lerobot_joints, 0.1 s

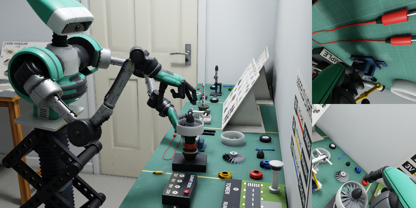R joints 52 13 -6 107 27 -104 6, 576 -178 241, 12 10 -99, 96 23 14, 96, tips 15 -12 123, 23 101 126, 6 106 126, -10 40 66, -21 40 59. L joints 81 36 -97 102 9 -44 -47, 625 32 81, 100 7 -4, -2 71 70, 10, tips 17 -29 106, 18 -65 108, 6 -43 74, -10 -40 66, -22 -39 60. Torso joints 236. Base. Camera 818 -1402 617, -24 93 -29, 97 24 -2
{"right_j1.pos": 52.2, "right_j2.pos": 13.3, "right_j3.pos": -6.1, "right_j4.pos": 107.5, "right_j5.pos": 26.6, "right_j6.pos": -103.7, "right_j7.pos": 6.1, "right_grip.pos": 100, "right_thumb_x.pos": 15.0, "right_thumb_y.pos": -12.1, "right_thumb_z.pos": 122.7, "right_index_x.pos": 23.1, "right_index_y.pos": 101.4, "right_index_z.pos": 125.7, "right_middle_x.pos": 6.3, "right_middle_y.pos": 106.1, "right_middle_z.pos": 125.6, "right_ring_x.pos": -9.6, "right_ring_y.pos": 40.4, "right_ring_z.pos": 66.2, "right_little_x.pos": -21.1, "right_little_y.pos": 39.6, "right_little_z.pos": 59.3, "left_j1.pos": 80.7, "left_j2.pos": 35.9, "left_j3.pos": -96.6, "left_j4.pos": 102.3, "left_j5.pos": 8.6, "left_j6.pos": -43.9, "left_j7.pos": -46.8, "left_grip.pos": 10, "left_thumb_x.pos": 17.1, "left_thumb_y.pos": -29.0, "left_thumb_z.pos": 105.9, "left_index_x.pos": 17.9, "left_index_y.pos": -64.7, "left_index_z.pos": 107.8, "left_middle_x.pos": 5.8, "left_middle_y.pos": -43.0, "left_middle_z.pos": 74.3, "left_ring_x.pos": -10.3, "left_ring_y.pos": -39.8, "left_ring_z.pos": 65.8, "left_little_x.pos": -21.8, "left_little_y.pos": -38.7, "left_little_z.pos": 59.6, "t1.pos": 235.8, "forward.pos": 0.0, "left.pos": 0.0, "turn_left.pos": 0.0}

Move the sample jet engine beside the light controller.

{"right_j1.pos": 52.5, "right_j2.pos": 13.2, "right_j3.pos": -6.3, "right_j4.pos": 107.3, "right_j5.pos": 26.1, "right_j6.pos": -103.7, "right_j7.pos": 6.6, "right_grip.pos": 100, "right_thumb_x.pos": 14.9, "right_thumb_y.pos": -12.3, "right_thumb_z.pos": 122.6, "right_index_x.pos": 23.5, "right_index_y.pos": 105.9, "right_index_z.pos": 123.9, "right_middle_x.pos": 6.5, "right_middle_y.pos": 106.0, "right_middle_z.pos": 125.3, "right_ring_x.pos": -9.7, "right_ring_y.pos": 39.7, "right_ring_z.pos": 65.5, "right_little_x.pos": -20.9, "right_little_y.pos": 39.6, "right_little_z.pos": 59.3, "left_j1.pos": 80.0, "left_j2.pos": 37.8, "left_j3.pos": -95.8, "left_j4.pos": 106.2, "left_j5.pos": 8.8, "left_j6.pos": -46.2, "left_j7.pos": -45.3, "left_grip.pos": 11, "left_thumb_x.pos": 17.4, "left_thumb_y.pos": -29.0, "left_thumb_z.pos": 105.9, "left_index_x.pos": 17.6, "left_index_y.pos": -64.3, "left_index_z.pos": 107.9, "left_middle_x.pos": 6.2, "left_middle_y.pos": -43.1, "left_middle_z.pos": 74.1, "left_ring_x.pos": -10.3, "left_ring_y.pos": -39.7, "left_ring_z.pos": 65.7, "left_little_x.pos": -21.4, "left_little_y.pos": -39.2, "left_little_z.pos": 59.2, "t1.pos": 235.8, "forward.pos": 0.3, "left.pos": -0.1, "turn_left.pos": 0.0}
